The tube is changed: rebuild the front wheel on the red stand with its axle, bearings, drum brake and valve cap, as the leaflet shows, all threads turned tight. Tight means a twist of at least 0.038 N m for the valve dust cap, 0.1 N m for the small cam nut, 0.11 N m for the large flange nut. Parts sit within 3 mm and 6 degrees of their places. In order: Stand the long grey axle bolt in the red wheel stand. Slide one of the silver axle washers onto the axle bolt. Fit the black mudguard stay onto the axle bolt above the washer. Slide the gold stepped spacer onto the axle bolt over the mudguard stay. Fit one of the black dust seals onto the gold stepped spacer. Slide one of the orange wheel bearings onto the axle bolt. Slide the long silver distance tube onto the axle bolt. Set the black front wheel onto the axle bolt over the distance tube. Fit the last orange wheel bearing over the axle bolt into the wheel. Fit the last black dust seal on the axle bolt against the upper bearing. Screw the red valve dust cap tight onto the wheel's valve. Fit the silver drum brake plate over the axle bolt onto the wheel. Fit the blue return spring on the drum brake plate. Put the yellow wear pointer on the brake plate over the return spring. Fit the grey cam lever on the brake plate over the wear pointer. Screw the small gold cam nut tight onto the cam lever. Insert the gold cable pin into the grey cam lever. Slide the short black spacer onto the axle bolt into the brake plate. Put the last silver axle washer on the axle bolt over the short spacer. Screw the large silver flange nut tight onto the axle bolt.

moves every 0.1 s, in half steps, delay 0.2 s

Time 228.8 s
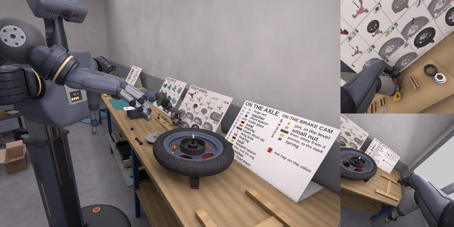C520 R474538346525597507593474527096t515489624i521603625m504605626r487605622l472603603e374525299 L513624547500600500409500459004t515462624i524442625m506443626r490460563l479461557e412573556

Lt500495499r500499498
Ll500499499
L500498500r499499498l500499499
L500486500l500499499
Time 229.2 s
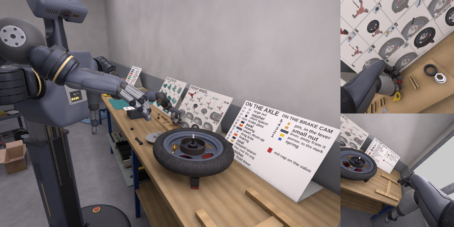C520 R474538346525597507593474527096t515489624i521603625m504605626r487605622l472603603e374525299 L513624547500600500409500459004t515462625i524442625m506444625r491459561l479460555e412573556

L500470500
L500460500
L500456500
L500458500
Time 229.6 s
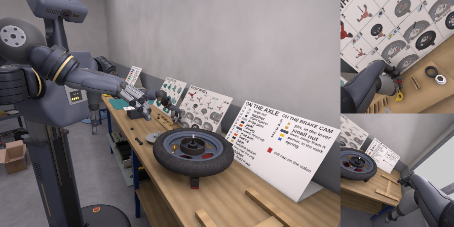C520 R474538346525597507593474527096t515489624i521603625m504605626r487605622l472603603e374525299 L513617547500600500409500459004t515462625i524442625m506444625r490459560l479459555e412571557

L500464500
L500478500
hold
hold
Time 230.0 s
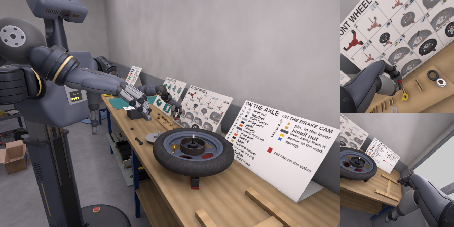C520 R474538346525597507593474527096t515489624i521603625m504605626r487605622l472603603e374525299 L513611547500600500409500459004t515462625i524442625m506444625r490459560l479459555e412569559

hold
L502500496500502498500
L508496474498504496500
L518488438492510494500
L528478398486518488500
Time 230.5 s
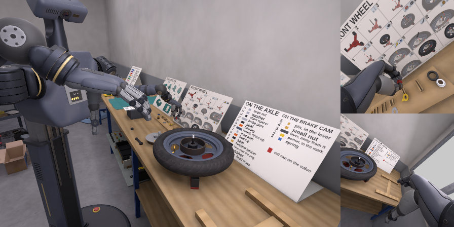C520 R474538346525597507593474527096t515489624i521603625m504605626r487605622l472603603e374525299 L514611545501600499408501460004t515462625i524442625m506444625r490459560l479459555e413570558

L532466364482524484500
L528452340480528482500
L520438330478532480500t500494498m500504498l500500499
L508432332478532480500t500493498r500499499
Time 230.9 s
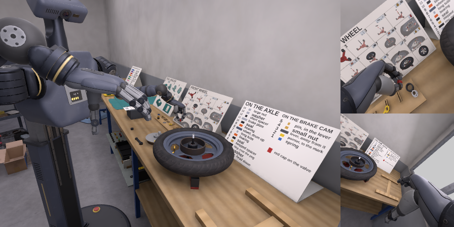C520 R474538346525597507593474527096t515489624i521603625m504605626r487605622l472603603e374525299 L521602512512598484403508478004t515462625i524442625m506444625r490459560l479459554e422573556

L494432346480532482500r500499498l500500498
L484438372482528484500i499503499m499504498
L482450406486522488500e534508484
L486468442492514492500r500500499e522500494
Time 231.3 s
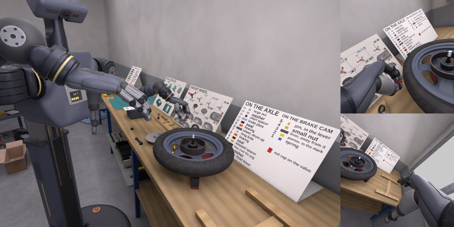C520 R474538346525597507593474527096t515489624i521603625m504605626r487605622l472603603e374525299 L520589483519593470402518496004t515462624i524442625m506444625r490458558l478459553e434577551

L494486476496506496500
Lt500494498
L500498500t500495498m500503499
L500500500498502500500i500502499r500500501l501500501
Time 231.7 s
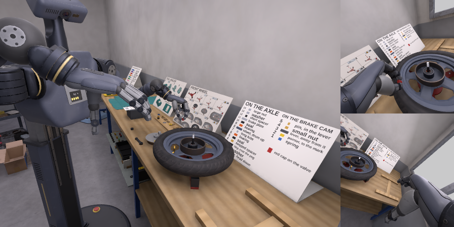C520 R474538346525597507593474528096t515489624i521603625m504605626r487605622l472603603e374525299 L518585475520592465402522502004t515462624i523442625m506444625r490458557l478459552e437577550

Lt500495499
L500500500500500500500r500500501
L500500496l500500501
L498500488502500502500
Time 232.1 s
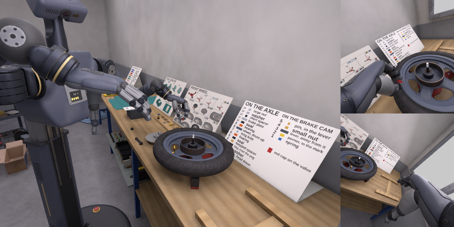C520 R474538346525597507593474527096t515489624i521603625m504605626r487605622l472603603e374525299 L518585475520591464402522502004t515462625i524442625m506444625r490458559l479459553e436577550

L498500480504502502500
L498500474504504502500e528496494
L498498470504504502500e534492494
L498498466504504502500e540492488
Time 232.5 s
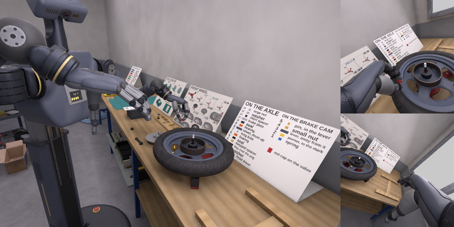C520 R474538346525597507593474527096t515489624i521603625m504605626r487605622l472603603e374525299 L518585471518592466402521504004t515462625i524442625m506444625r490458559l478459554e441577549

L496498460506504504500e544492484
L494498458506504504500e548490480
L494498456508504504500e552488478
L492498456508502504500t500494498i499503500e556484476
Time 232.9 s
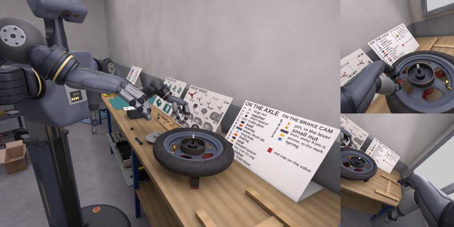C520 R474538346525597507593474527096t515489624i521603625m504605626r487605622l472603603e374525299 L517584463515594470402518508004t515462625i524442625m506444625r490458559l478459554e450576545

L492496458508502504500l501500500e556478476
L490498460510502506500i499503499m500504498e558474474
L490498466512500506500l500500499e558468474
L492498474512496506500e556460478
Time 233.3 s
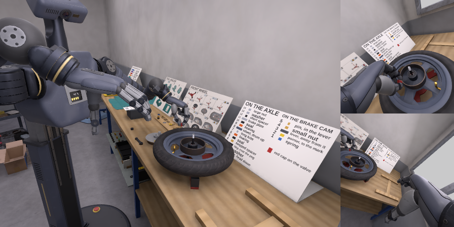C520 R474538346525597507593474527096t515489624i521603625m504605626r487605622l472603603e374525299 L515584454511596476402514510004t515462625i523442626m506444625r490458559l479459554e463571540

L496498482512494506500e552454482
L498498492510492506500e544450486
L500498502510490506500e538446492
L504496510510488506500e532444496
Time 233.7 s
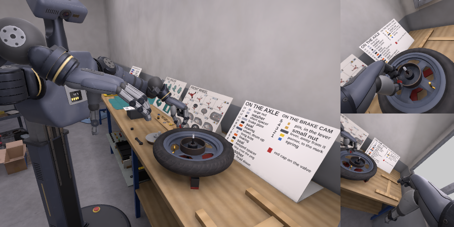C520 R474538346525597507593474527096t515489624i521603625m504605626r487605622l472603603e374525299 L514584450508599486401508506004t515462625i523442625m506444625r490458559l478459553e474562536

L506496518510486508500e526444498
L508494522510484508500e522446500
L510494524508484506500e516450502
L510494524506486504500e510454506
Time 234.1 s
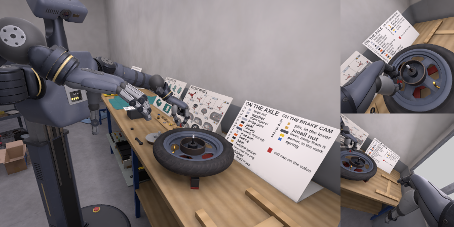C520 R474538346525597507593474527096t515489624i521603625m504605626r487605622l472603603e374525299 L515583454504600494400504496004t515462625i523442625m506444625r490458559l478459553e480550536

L510494524506488504500e506462508
L508492522506490504500e506468502
L506492518504492504500e502476506
L504494514502494502500e500482504
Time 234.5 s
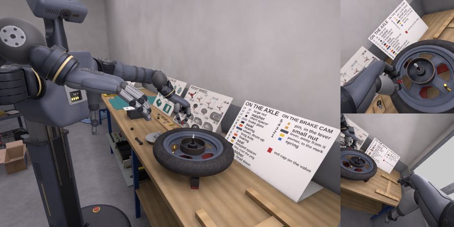C520 R474538346525597507593474527096t515489624i521603625m504605626r487605622l472603603e374525299 L517582459501600499401501486004t515462625i523442625m506444625r490458559l478459553e482541537

L502498508502496502500e500490504
L502500504e500496502
hold
hold
